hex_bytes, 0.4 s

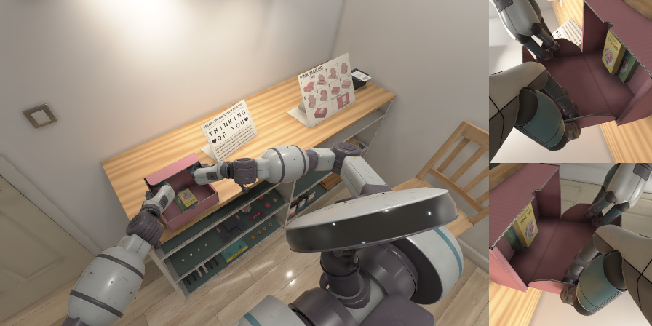R -201 823 696, -43 43 79, -88 -2 -47, 0, tips 22 43 152, 30 60 152, 6 63 153. L -368 816 572, -66 43 61, -67 2 -74, 0, tips 23 -45 152, 33 -61 153, 6 -66 152. Base. Camera 1839, -1 75 66, 100 1 0

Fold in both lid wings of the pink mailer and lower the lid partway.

9407DE7777C3592858FFF80080080080080080080080080094083377D83D5967A6FFF8007EF7F080481C7ED800800800800800800
